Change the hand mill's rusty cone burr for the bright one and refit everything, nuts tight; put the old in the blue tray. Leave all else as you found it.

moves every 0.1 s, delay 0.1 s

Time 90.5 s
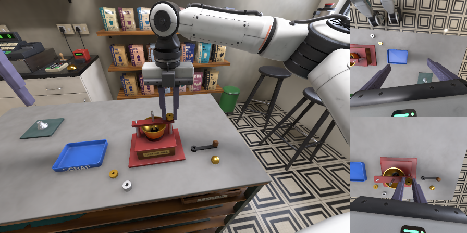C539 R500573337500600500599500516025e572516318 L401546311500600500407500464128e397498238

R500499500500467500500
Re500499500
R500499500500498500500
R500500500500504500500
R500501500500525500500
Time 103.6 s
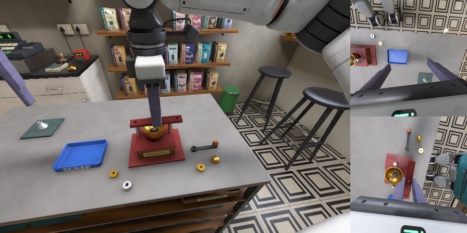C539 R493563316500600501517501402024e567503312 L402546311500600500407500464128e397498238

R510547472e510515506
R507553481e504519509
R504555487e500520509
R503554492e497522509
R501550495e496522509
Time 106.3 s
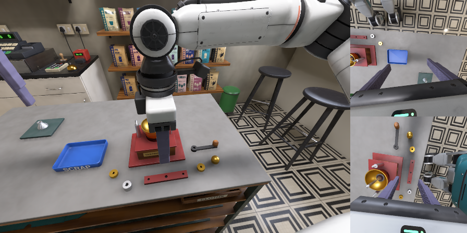C539 R496572308499600500517501402077e572506314 L402546311500600500407500464128e397498238

R483473547e478497500
R483486549e476503502
R485496543501500500500e478506503
R489501533e482505502
R493502522
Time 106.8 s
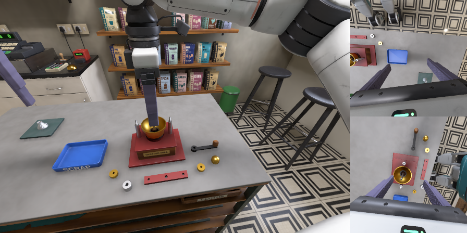C539 R488560330500600499518499402104e561504313 L402546311500600500407500464128e397498238

R495501513
R498501506
hold
hold
hold
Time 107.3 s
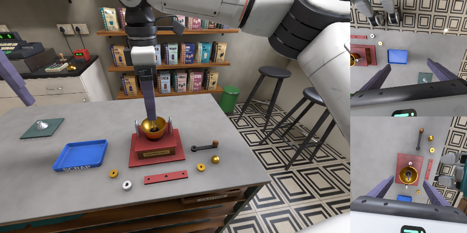C539 R486561335500600500518500402104e557505314 L402546311500600500407500464128e397498238

hold
R499513500
R499527500
R500537501
R500540501e504514506
R501532500
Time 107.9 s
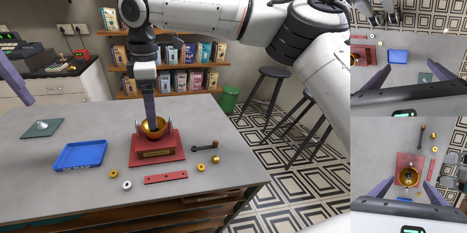C539 R486571335500600500518500402104e558510316 L402546311500600500407500464128e397498238

R501520499500500500460
R500509500500500500460
R500503500500500500460
R499500500500500500460
R499499500500500500490
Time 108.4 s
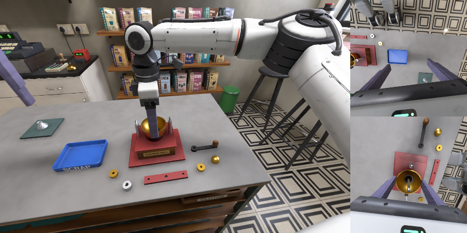C539 R486581335500600500517500402085e559514317 L402546311500600500407500464128e397498238

R500499500500500500490
R500500500500500500490
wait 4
R500489500
R500477500
R500462500
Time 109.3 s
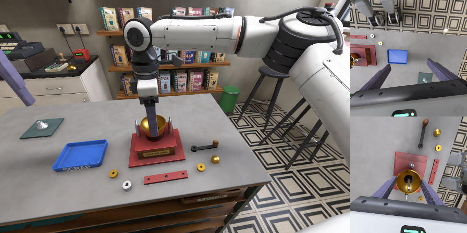C539 R486578335500600500517500402085e559513317 L402546311500600500407500464128e397498238

R500452500e496479491
R501453500e496479490
R504462501e498485492
R513476507500500500500e506492496
R525488514e519497499
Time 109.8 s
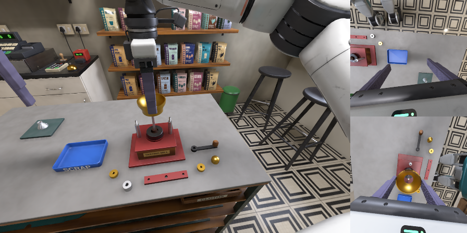C539 R487556336500600500518500402085e557504313 L402546311500600500407500464128e397498238

R539499521e530503502
R547506525e537508503
R549515525e538512502
R547524524e536515501
R541533522e532519502
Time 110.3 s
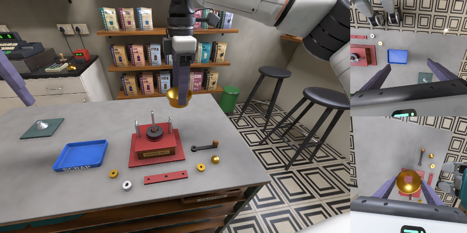C539 R510559348500600500517500402085e573506314 L401546311500600500407500464128e397498238

R536540519e528521502
R528548515e523522501
R520552511e517523502
R513553507e511522503
R507550503e507520503
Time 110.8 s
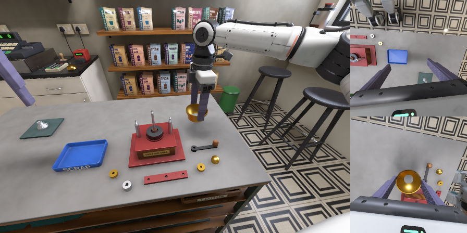C539 R526584357500600500517500402085e588518315 L401546311500600500407500464128e397498238

R503540501e505517502
R501528501e501511502
R500518500
R500510500
R500505500
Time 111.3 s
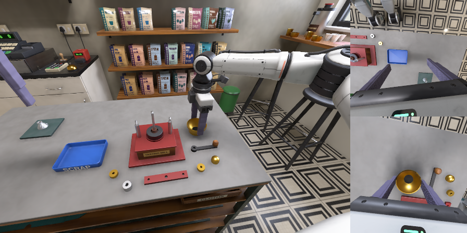C539 R528602358500600500517500402085e590526316 L402546311500600500407500464128e397498238

R500501500
hold
hold
R500500500500500500519
hold
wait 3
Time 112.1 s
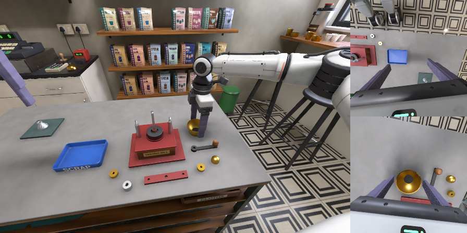C539 R528603358500600500517500402104e590527316 L402546311500600500407500464128e397498238

hold
R500494500
R500483500
R497468499500500500470
R494453497
R487445493e490475497
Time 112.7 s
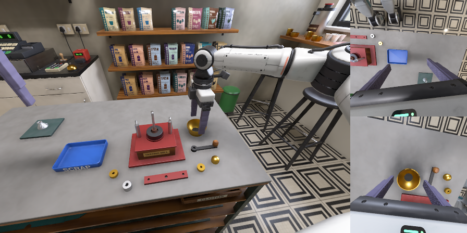C539 R527595357500600500517500402104e590524316 L401546311500600500407500464128e397498238

R477445488e482473498
R467452482e475475499
R459461478e469479500
R453471475e464482500
R448480473e460485500
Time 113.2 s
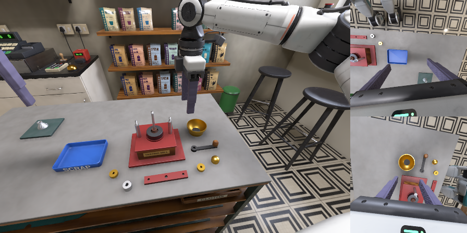C539 R513568350500600500517500402074e579511315 L402546311500600500407500464128e397498238

R450487474e463489498
R458494478e467494498
R469498484e476497498
R480499490
R489500494500500501500
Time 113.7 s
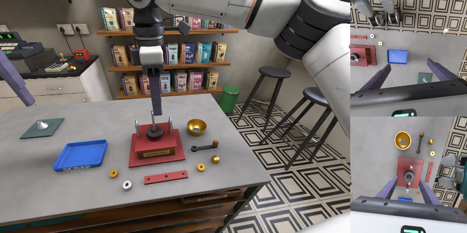C539 R489561337501600500517500402074e559506314 L402546311500600500407500464128e397498238

hold
R499500500
hold
hold
hold
R500510500
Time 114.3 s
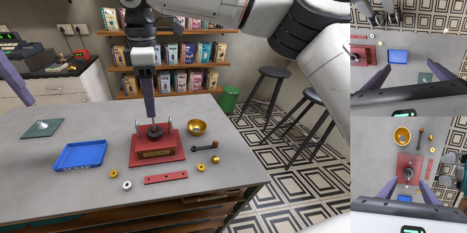C539 R486561335500600500517500402074e557506314 L402546311500600500407500464128e397498238

R500523500
R500538501
R500547501e505517507
R500545501
R500536500
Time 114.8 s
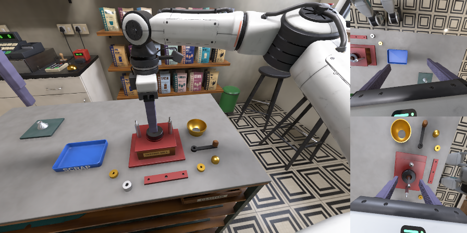C539 R486577335500600500517500402074e559512316 L401546311500600500407500464128e397498238

R500525500
R500516499500500500460
R500507500500500500460
R500502500500500500460
R500500500500500500460
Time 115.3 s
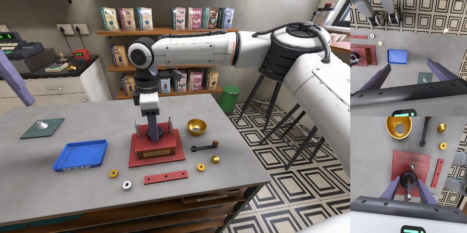C539 R486589335500600500517500402057e559518318 L402546311500600500407500464128e397498238

R500500500500500500490
R500500500500500500490
R500500500500500500490
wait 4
R500489500
R500477500
R500461500e499480493
R500449500 L502500500500498500460
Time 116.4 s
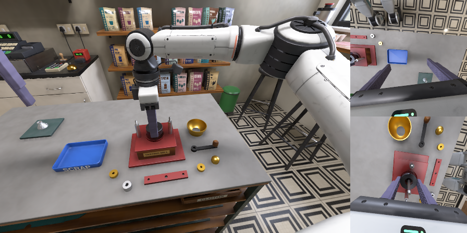C539 R486584335500600500517500401057e559516318 L402546311500600500407500464128e397498238

R500447500 L511501503502487499460
R500454501 L524504507504474499460
R502467506 L540507511504466498460
R505480514 L552509515504462496460e513490506
R510493530 L559509517505459495460e518487508
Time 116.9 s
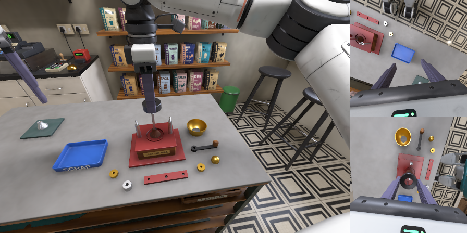C539 R486560336500600500517500402057e557506314 L412548314501600505424504435088e399496239

R514502543 L561510517505456494460e521487510
R516513549 L561510517505453492469e523487511
R516522550 L560510518505452491500e527487512
R514533544 L560510517504453490500e531487513
R512542537 L561510517504453489500e535487513
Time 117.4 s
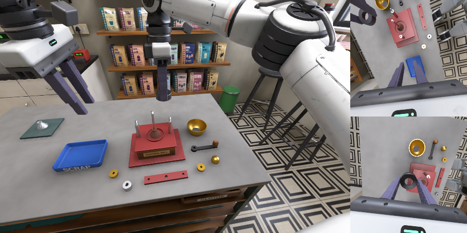C539 R494565361500600499517499401057e553511316 L448554324504599517509516402032e411489245

R509550528 L561510517504454488500e539489512
R506554521 L559510517504455487500e541491511
R504555513 L551508515504458487500e538492508
R502551507 L541506512503462487500e533493504
R501540503 L528503508503466487500
